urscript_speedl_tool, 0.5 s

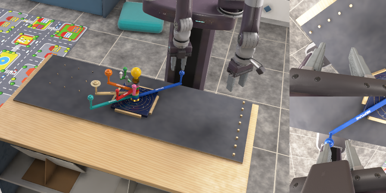R 196 1023 1354, 0 100 1, -100 0 -10, 35. L 420 978 1182, 0 100 0, -86 0 -51, 54. Base. Camera 1156, 3 67 75, 100 -5 0

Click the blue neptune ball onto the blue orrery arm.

speedl(in_tool([-0.049, 0.219, -0.046, 0.00, 0.00, 0.00]), a=5) # right
rq_move(161) # right
speedl(in_tool([0.000, 0.000, 0.000, 0.00, 0.00, 0.00]), a=5) # left
rq_move(108) # left
set_base([0.000, 0.000, 0.000])
